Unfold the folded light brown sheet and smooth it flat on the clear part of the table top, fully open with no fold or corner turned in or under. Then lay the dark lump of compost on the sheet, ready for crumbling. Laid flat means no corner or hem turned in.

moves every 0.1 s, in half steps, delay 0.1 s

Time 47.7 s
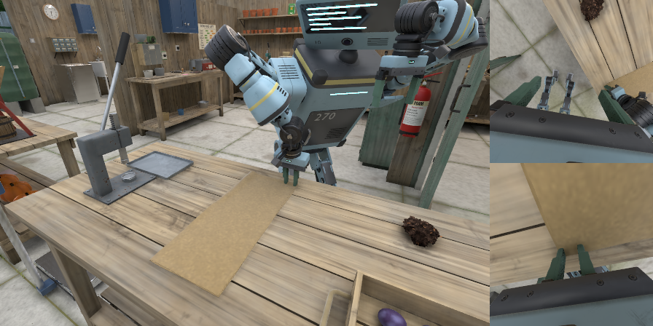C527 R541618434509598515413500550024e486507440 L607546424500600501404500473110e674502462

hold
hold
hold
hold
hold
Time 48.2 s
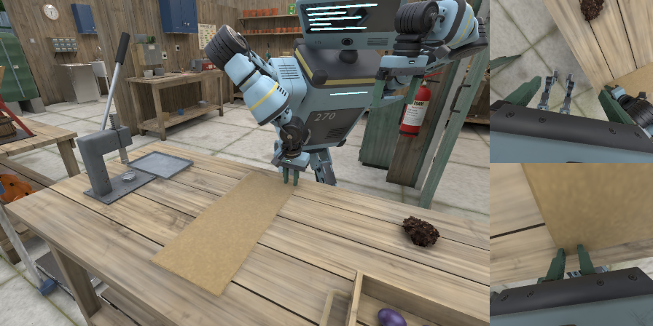C527 R541618434509598515413500550024e486507440 L607546424500600501404500473110e674502462

hold
R500502500
R500504500500500500490
R500504500500500500490
R500504500500500500491
R498504500500500500493
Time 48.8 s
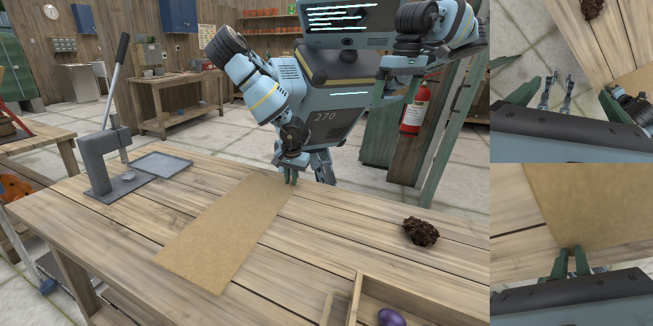C527 R541618434509599515413501550009e486507440 L607546424500600501404500473110e674502462

R498504502
R498504502502500500495
hold
hold
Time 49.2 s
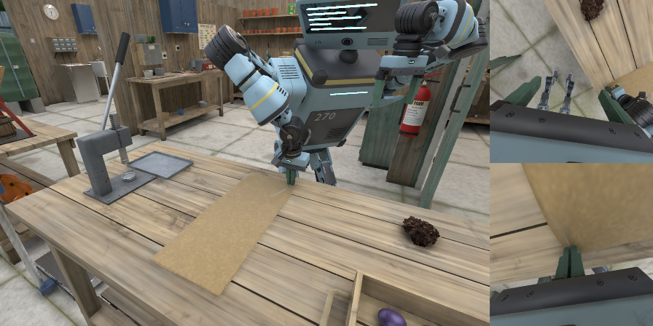C527 R541618434509598515413501550002e486508440 L607546424500600501404500473110e674502462

hold
R498498502
R498492502
R500480500
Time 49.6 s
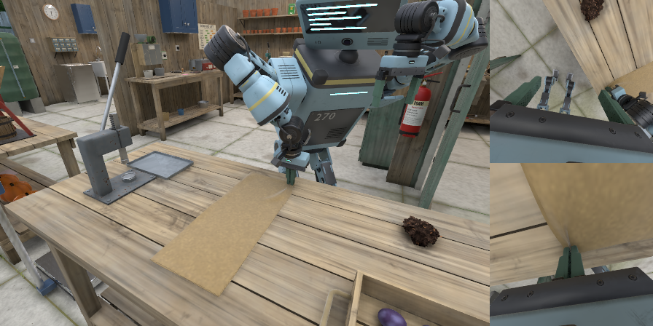C527 R541618434509598515413500550002e485507440 L607546424500600501404500473110e674502462

R502474500
R500482500
hold
hold
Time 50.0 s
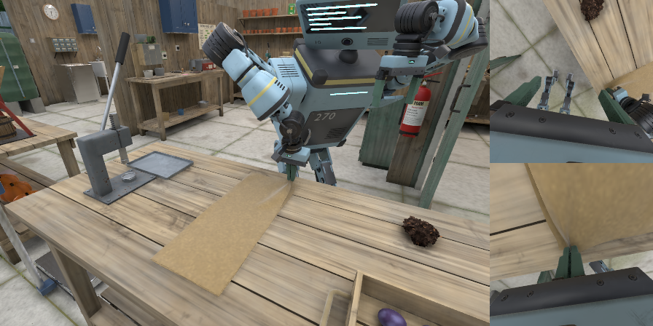C527 R541614434509598515413500550002e484506443 L607546424500600501404500473110e674502462

hold
hold
R490476506
R477454513
R460448522502500500500e434504576
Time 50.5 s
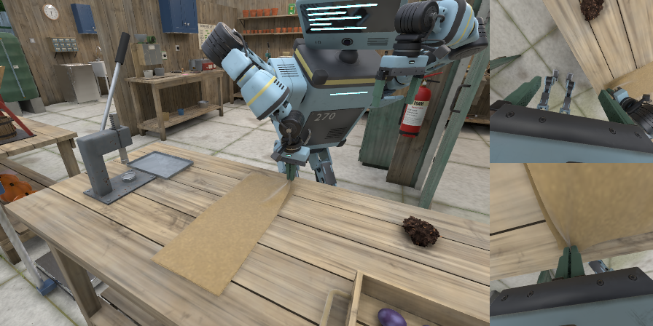C527 R540610435509598515413500550002e479504449 L607546424500600501404500473110e674502462

R451450528504500499500e432510587
R446454533509500498500e454484590
R441456536511498496500e485454589
R437454537513498495500e494452595
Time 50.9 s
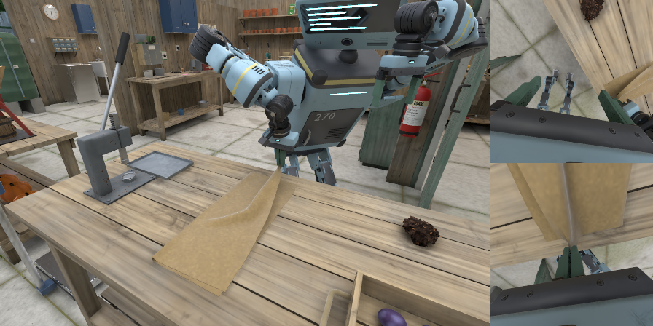C527 R528600442511598519413500550002e469501469 L607546424500600501404500473110e674502462

R428452542514500493500e492466603
R420454546514500493500e495474605
R416464547511500496500e503478599
R411478550508500500500e501494598
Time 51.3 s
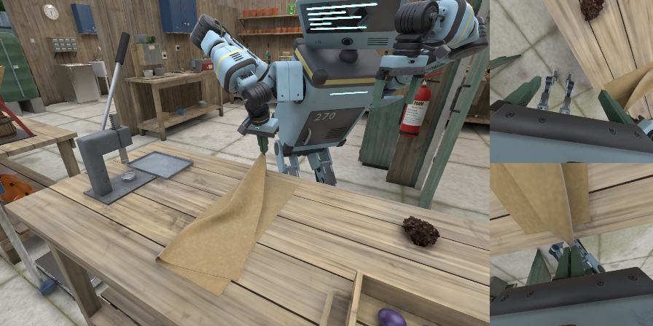C527 R512590451517595528413501550002e468495492 L607546424500600501404500473110e674502462

R409494550499500504500e498508602
R409510550492500507500e495522605
R412524548488500510500e501526598
R414538547488500510500e511514580
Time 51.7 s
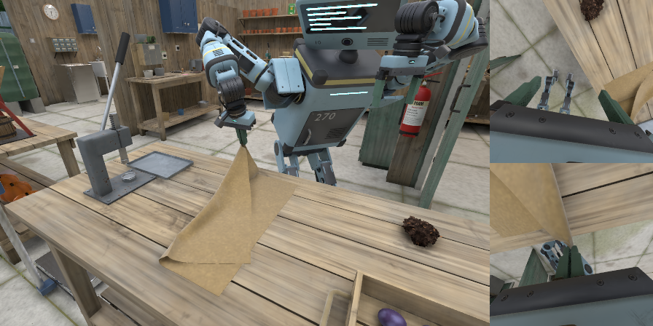C527 R493590462516595525413501550002e467500515 L607546424500600501404500473110e674502462

R418548546490500510500e514506556
R424556541492500508500
R435568535495500505500
R447574529e487512485
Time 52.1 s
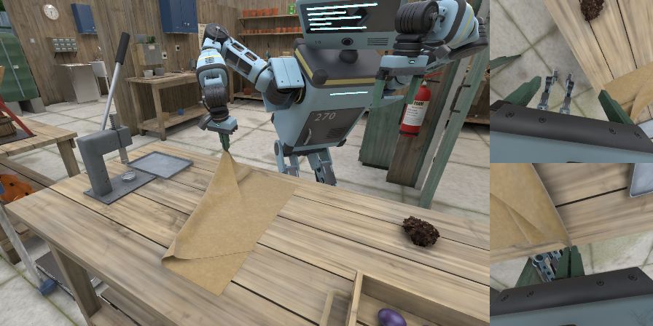C527 R477601471511598518413500550002e468502523 L607546424500600501404500473110e674502462

R458566522e483512474
R470552516
R474534515
R474520515500500500522
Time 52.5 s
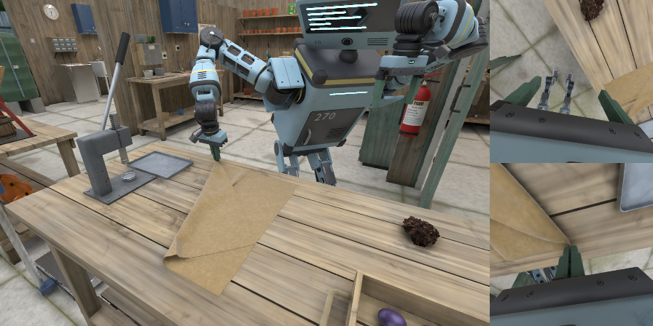C527 R468615476510598518413500550002e465505519 L607546424500600501404500473110e674502462

R481512512500500500500
R486506509
R486504509
R484502509
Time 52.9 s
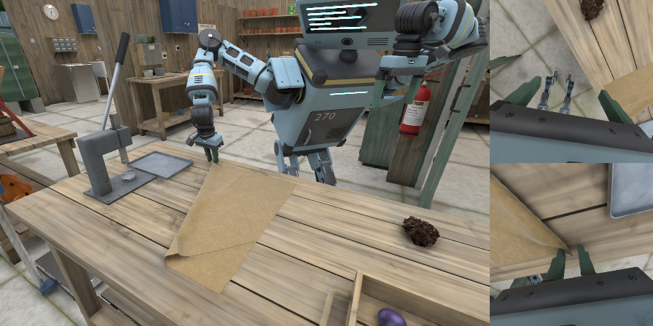C527 R464617479510598518413500550024e464506520 L607546424500600501404500473110e674502462

R481502510
R479502514
R476500515
R476498515
